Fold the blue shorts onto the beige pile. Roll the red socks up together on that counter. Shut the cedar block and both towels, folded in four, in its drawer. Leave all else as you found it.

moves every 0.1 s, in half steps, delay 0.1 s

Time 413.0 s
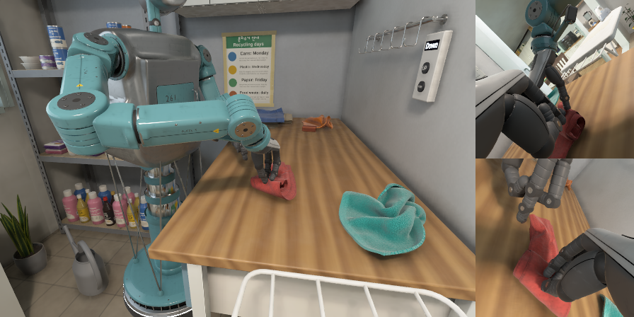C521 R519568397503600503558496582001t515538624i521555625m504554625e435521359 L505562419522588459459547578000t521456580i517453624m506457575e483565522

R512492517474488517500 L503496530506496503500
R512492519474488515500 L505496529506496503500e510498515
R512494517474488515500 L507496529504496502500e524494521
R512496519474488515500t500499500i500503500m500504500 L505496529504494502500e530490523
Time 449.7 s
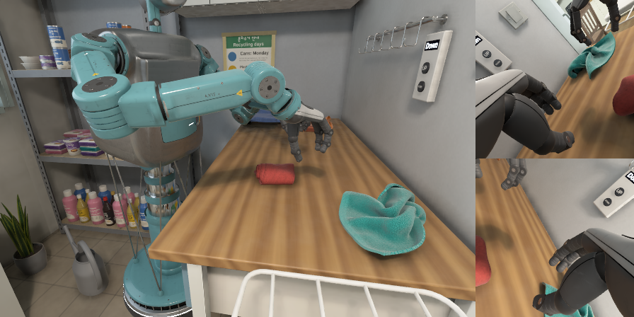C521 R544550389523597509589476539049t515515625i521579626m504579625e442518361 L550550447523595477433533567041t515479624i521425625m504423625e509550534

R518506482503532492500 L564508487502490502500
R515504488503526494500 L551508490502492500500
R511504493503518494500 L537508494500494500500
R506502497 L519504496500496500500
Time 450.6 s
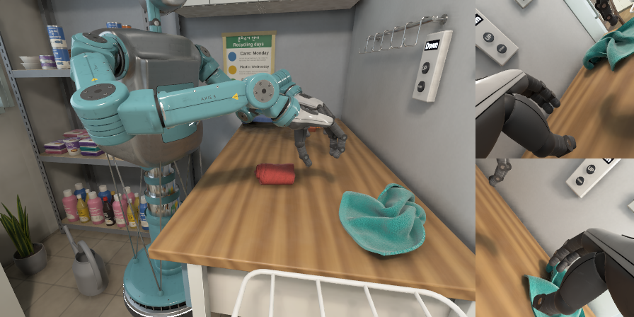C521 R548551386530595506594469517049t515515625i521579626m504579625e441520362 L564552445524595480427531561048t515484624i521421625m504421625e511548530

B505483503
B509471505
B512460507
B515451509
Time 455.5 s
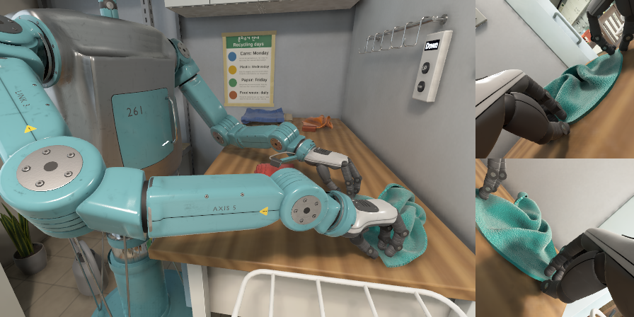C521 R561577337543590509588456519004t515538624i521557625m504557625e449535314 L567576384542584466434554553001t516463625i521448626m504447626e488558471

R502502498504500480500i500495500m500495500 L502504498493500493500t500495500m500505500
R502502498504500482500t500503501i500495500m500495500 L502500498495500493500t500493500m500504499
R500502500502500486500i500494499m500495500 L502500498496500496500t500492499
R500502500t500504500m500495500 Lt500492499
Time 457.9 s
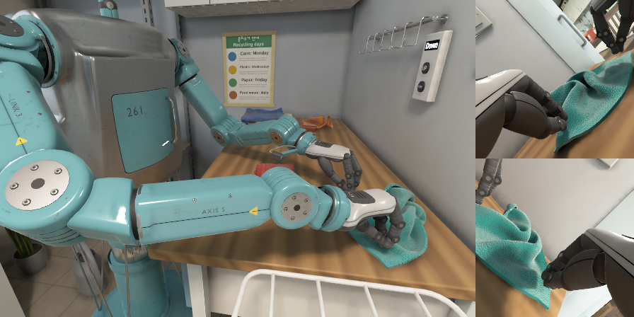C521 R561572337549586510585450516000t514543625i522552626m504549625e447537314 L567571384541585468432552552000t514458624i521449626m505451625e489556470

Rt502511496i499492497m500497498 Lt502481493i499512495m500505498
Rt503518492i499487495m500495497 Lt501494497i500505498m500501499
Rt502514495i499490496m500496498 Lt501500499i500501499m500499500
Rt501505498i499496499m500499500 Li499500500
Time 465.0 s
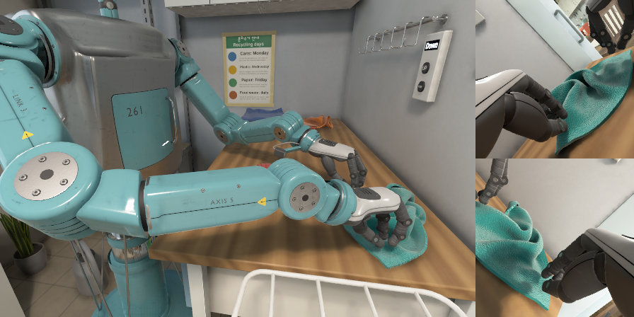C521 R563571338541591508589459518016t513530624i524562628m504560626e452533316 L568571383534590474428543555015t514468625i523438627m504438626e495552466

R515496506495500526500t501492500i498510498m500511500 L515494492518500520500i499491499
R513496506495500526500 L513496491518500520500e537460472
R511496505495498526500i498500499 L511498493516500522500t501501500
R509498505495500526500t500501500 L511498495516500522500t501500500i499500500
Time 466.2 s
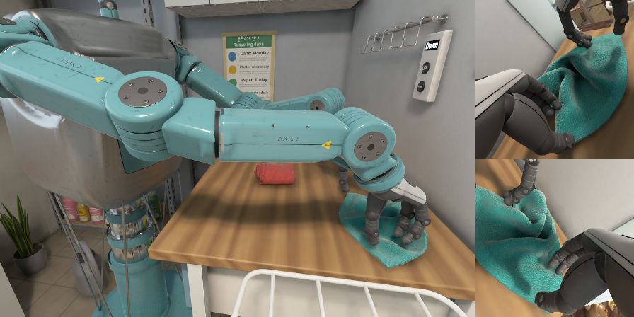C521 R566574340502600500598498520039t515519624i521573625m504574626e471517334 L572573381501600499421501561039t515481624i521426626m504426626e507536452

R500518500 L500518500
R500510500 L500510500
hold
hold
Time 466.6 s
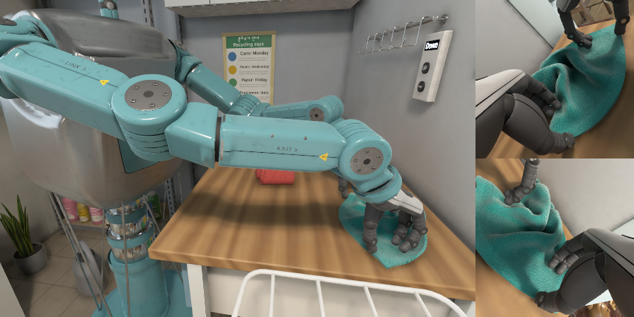C521 R566577340502600500598498520039t515519624i521573625m504574626e471518336 L572576381501600499421501561039t515481624i521426626m504426626e506537451

hold
R500502498
L500504502
R500504500 L500506500i501501499
R500506500
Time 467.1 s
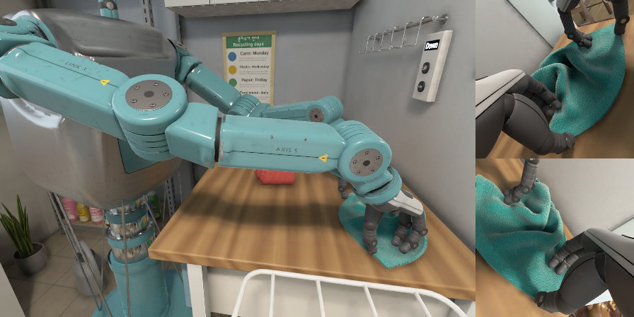C521 R566577340502600500598498520039t515519624i521573625m504574626e471518336 L572577381501600499421501561039t515481624i521426625m504426626e506537452

R500506500 L500504500
L500506500
Rt500501501
hold
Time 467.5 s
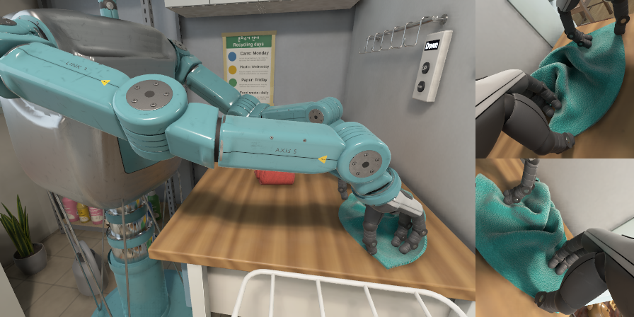C521 R566577340502600500598498520039t515520625i521573625m504574625e471518336 L572577381501600499421502561039t515481624i522427625m504426626e506537451

Ri499501501 Li499500501
R500506500t500501500
hold
Rm501500500
hold
Rt500506500i500493500m500495500 Lt500495500i500505500m500506500
L502506502
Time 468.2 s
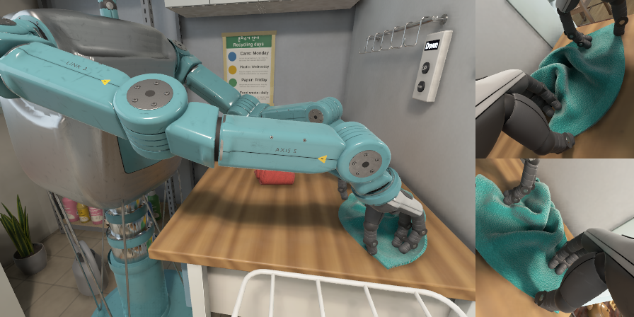C521 R566577340502600500598498520038t515520625i521573626m505573625e472518337 L572577381501600499421502561038t515480624i521427626m504427626e506537451

Ri501493500m500495500 Li500505500m500506500
Rt500506500i501492500m500495500 L500508502t500496500i500506500m500506499
R498508500t500505500i500492500m500495500 Lt500496500i500506500m500506499
Rt500506500i500492499m500495500 Lt500496500i500506500m500506500
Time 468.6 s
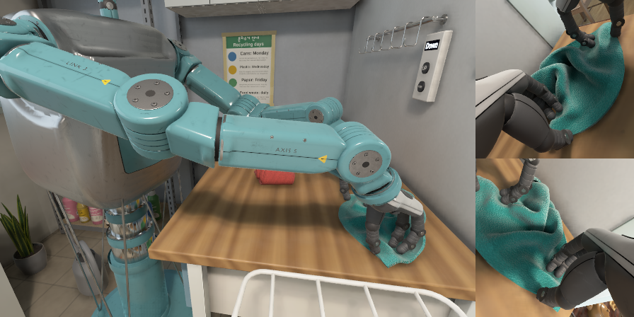C521 R566577340502600500598498520021t515528625i521563626m504565625e472518337 L572577381502600499421502561024t515474624i521434626m504436625e506537452

Rt500506500i500491499m500495500 Lt500496500i500506500m500505500
Rt500506499i500492499m500495500 Lt500496500i500506500m500505500
Rt500506500m500495500 Lt500496500i500507500m500506500
Rt500506500i500494500m500495500 Lt500496500i500507500m500506500
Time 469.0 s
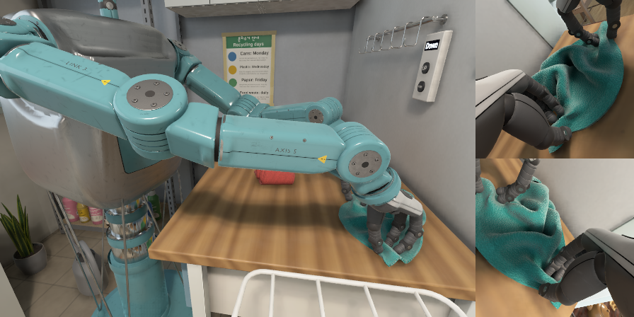C521 R566577340502600500598498520009t515533625i521556626m504559625e472518337 L572577381502600499421502561015t515470624i521439626m504441626e506537452

Ri500494500m500495500 Lt500495500i500507499m500506500
R500510500t500507499i500493499m500495500 Lt500495500i500508499m500507499
R500510500t500508499i500492498m500495500 Lt500494500i500508499m500507499
Rt500504499i500496499m500495500 Lt500493500m500507499
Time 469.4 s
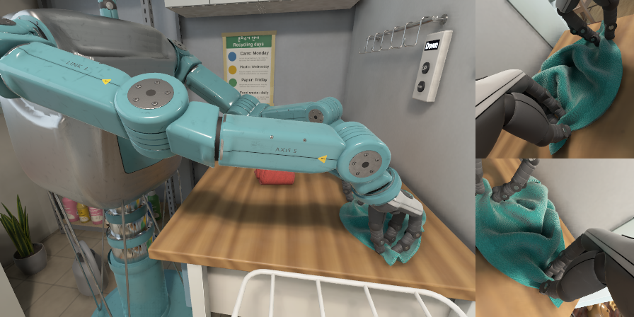C521 R566577340502600500598498520003t515534626i522552626m504554626e472517337 L572577381502600499421502561005t516467625i521447626m504447626e506537452

R498508498i499497499m500495500 Lt500493499i500505499m500507499
Rm500494499 Lt499491499i500501499
Rm500494499 Lt500488496i499507497m501505497
Rt501512496i499492497m500497498 Lt502474490i498516493m502509494
Rt503526491i498484493m501493496 Lt504462482i497525489m502514492
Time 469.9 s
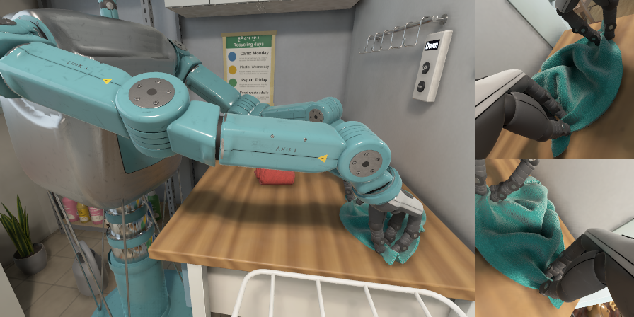C521 R566577340502600500598498520002t515534625i521551626m504551626e472517337 L572577381501600499421502561002t515465625i520448625m504449626e506537452

Rt505538482i497476488m501489493 Lt505460480i498526487m501515492
Rt505541480i496476487m501488493 Li500526487
R498508500
hold
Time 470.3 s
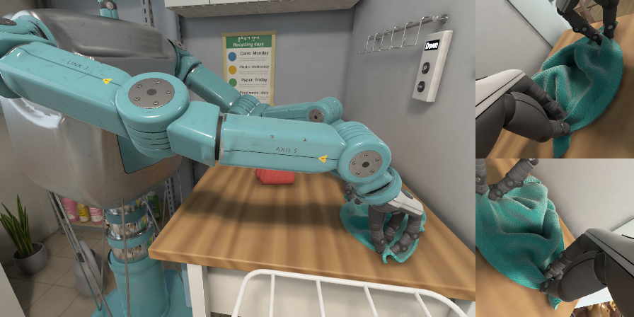C521 R566577340502600500598498520000t515536625i522550625m504550625e472517337 L572577381501600499421502561000t516465626i521450626m505450626e506537452

Ri496475486
R498510498 L500510500
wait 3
L500508500
R500508498
hold
hold
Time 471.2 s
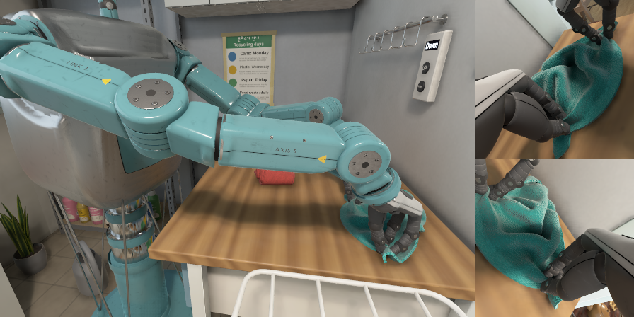C521 R566577340502600500598498520000t515537625i522550626m504550625e472517337 L572577381501600499421502561000t516465626i521450626m505450626e506537451

L500510500
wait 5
R498504498500500500500 L500504502500498500500
R494496497500502498500 L500496502498496498500
R490484497500502496500 L500486504498494496500
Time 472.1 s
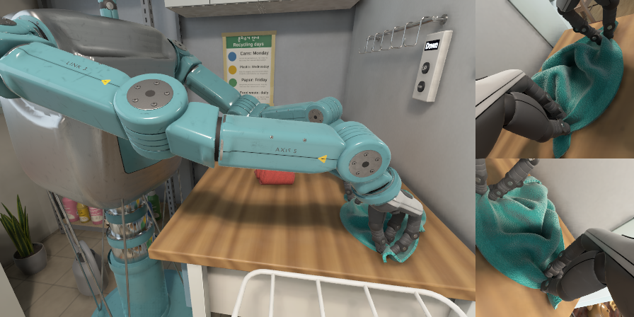C521 R566577340503600500598497520000t515537625i522550626m504551625e471519334 L572577381502600499420503560000t516465626i521450626m505450626e506538452

R488472497501502494500i496474486 L497474506496492496500
R488464499503502494500 L495464506496490496500
R486460500503502494500 L495460506496490496500
R486456500501504494500 L495456508497492494500
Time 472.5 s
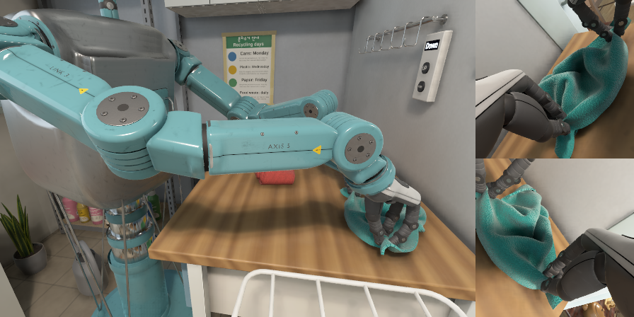C521 R564570340507600501598493518000t515537625i522551626m504551625e465521325 L571570382506600496416507554000t516465625i521450626m505451626e506539454

R484452498501508494500 L495452508497494494500
R482446498501510492500 L493446509495494493500
R482440498501512492500 L493440509495496493500e514488520
R480436500501514492500 L489436509497496494500e521478525
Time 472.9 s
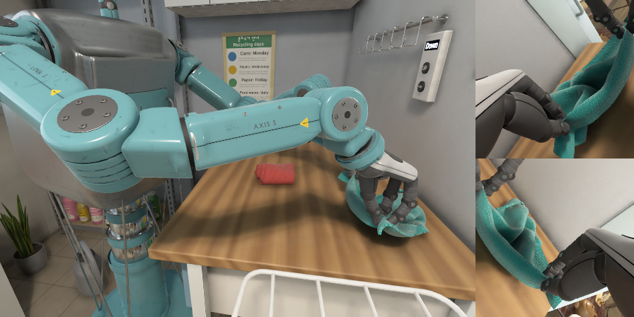C521 R560558339513599501599487511000t515537625i522551626m504551625e461520317 L570558384511599493415513551000t516465625i521450626m505451626e507538457

R480430502501514492500 L489430511497496494500e518478520
R478430502501512492500 L487430511495496493500
R476428501501512492500 L487430511495498493500
R475432503501512494500e490478479 L487432511497498494500
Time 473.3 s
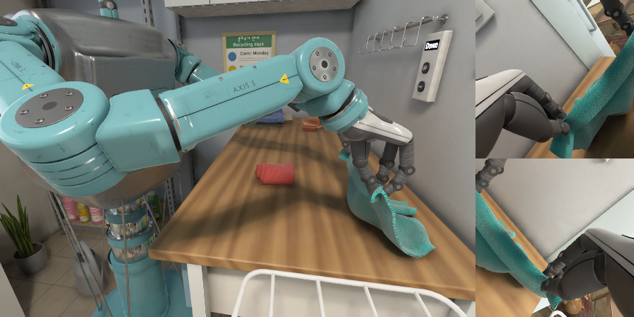C521 R555543339519598500598481501000t514537625i522551626m504551625e457517311 L567543386517598490414519548000t516465625i521450626m505451626e510534460

R475432505501512494500e492476481 L485432508498498496500
R473434505501512494500e496476485 L483432508498500496500
R471434507498512496500 L481432508496502496500
R469432507498512496500 L481434510496500496500
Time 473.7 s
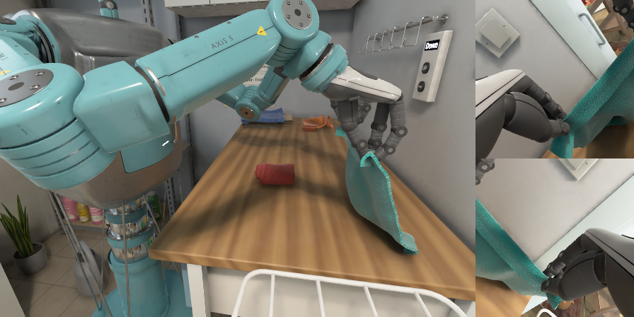C521 R550529341523597498597476492000t514537625i522551626m504551625e456512308 L564528388520597488415523547000t516465625i521450626m505451626e513530460

R467432508498510496500 L479432510498500496500
R465432508498510496500 L477432509498502496500
R465430508501512494500 L477430509498502496500
R463430510501512494500 L475430509498500496500
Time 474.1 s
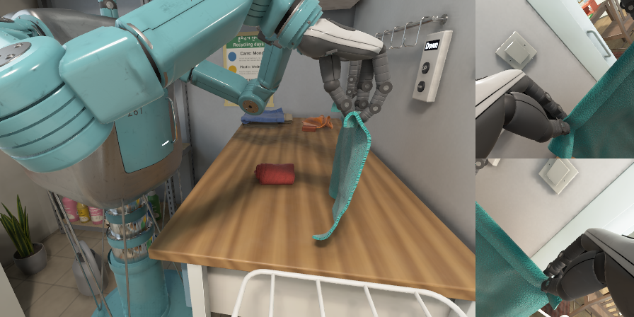C521 R543514343527596496595472484000t514537625i522551626m504551625e456507306 L559514389524596487416527547000t516465625i521449626m505451626e515524459

R463434510498512496500 L473434509498500496500
R469444507498510498500 L477446507498500496500
R477460505498506498500 L485460506498500498500
R488480503 L494478503
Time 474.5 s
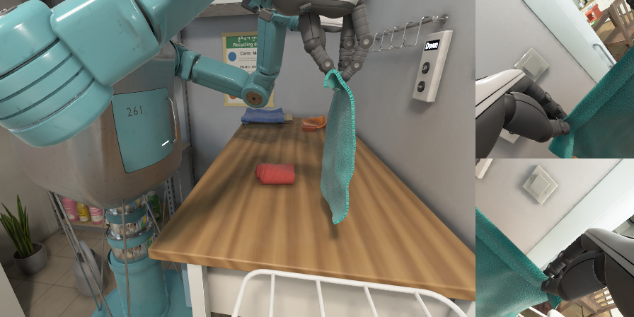C521 R536502344530595493593469478000t514538625i522551626m504551625e457502306 L554502391526595485417530547000t516465625i521449626m505451626e517518456

hold
hold
hold
hold
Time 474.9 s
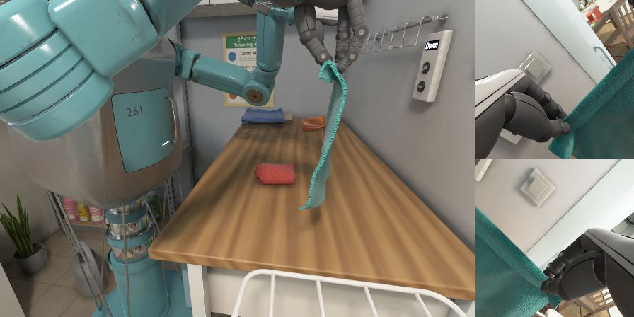C521 R535501344530595493593469478000t514538625i522551626m504551625e457501306 L554501391526595485417530547000t516465625i521449626m505451626e517517456

hold
hold
hold
hold
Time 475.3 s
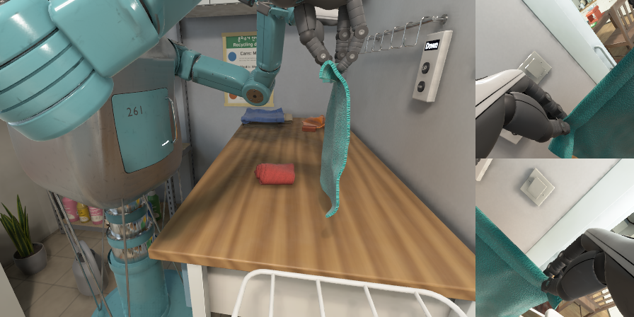C521 R535501344530595493593469478000t514538625i522551626m504551625e457501306 L554501391526595485417530547000t516465625i521449626m505451626e517517456

hold
hold
hold
hold
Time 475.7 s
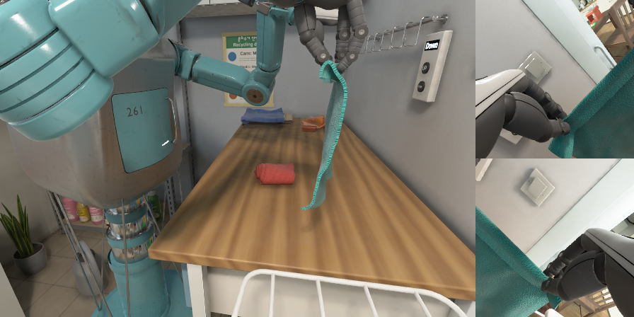C521 R535501344530595493593469478000t514538625i522551626m504551625e457501306 L554501391526595485417530547000t516465625i521449626m505451626e517517456

hold
hold
hold
B500501500
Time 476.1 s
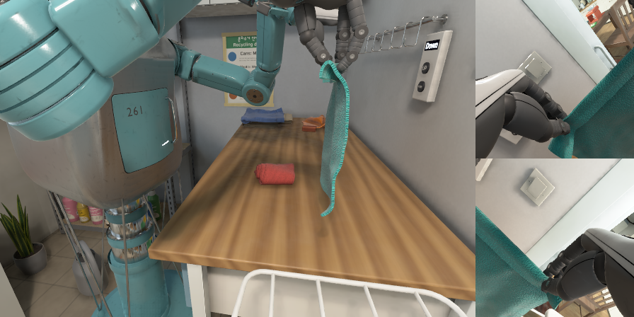C521 R535501344530595493593469478000t514538625i522551626m504551625e457501306 L554501391526595485417530547000t516465625i521449626m505451626e517517456

B499505501
B498513504
B497523507
B496533509
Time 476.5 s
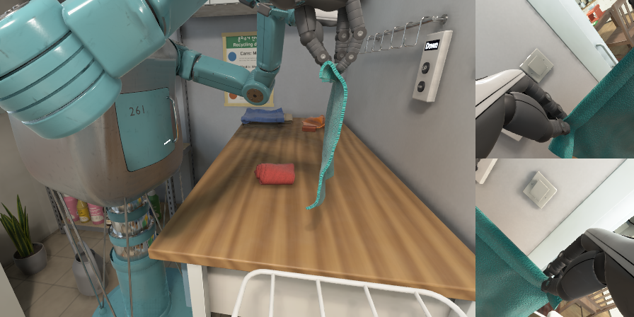C521 R537501351530595493593469479000t514538625i522551626m504551625e460501312 L555501397526595485416530546000t516465625i521449626m505451626e518517463

B495541511
B494548513
B493554515
B493559516
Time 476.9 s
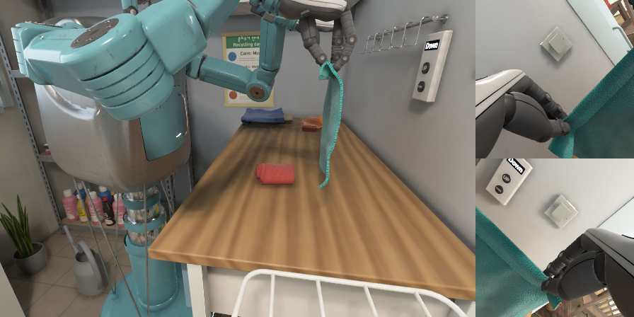C521 R545501377530595494594469483000t514538625i522551626m504551625e469501335 L561501424527595486415530543000t516465625i521449626m505451626e521517488

B492562517
B491564518
B491565518
B491565518
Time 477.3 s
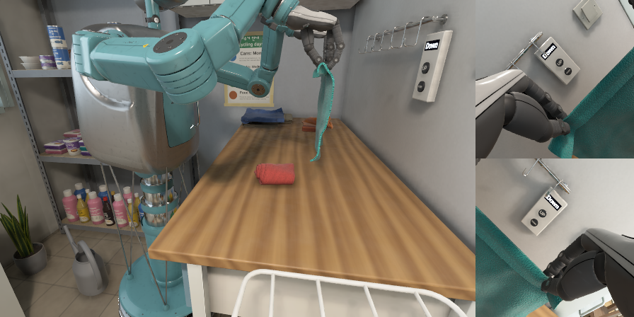C521 R554501413530595496594469488000t514538625i522551626m504551625e480501367 L567500461528595488412530538000t516465625i521449626m505451626e524517522

B492563518
B492560517
R500502498 B493555515
B494549514
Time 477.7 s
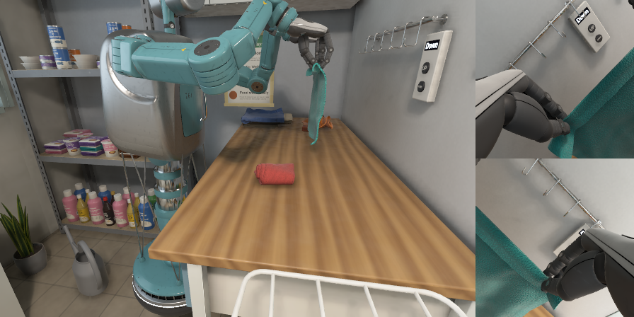C521 R561501448531595497595469493000t514538625i522551626m504551625e489501397 L571501496528595489411530533000t516465625i521449626m505451626e525517555

B495543512
B495535510
B496527508
B498518505
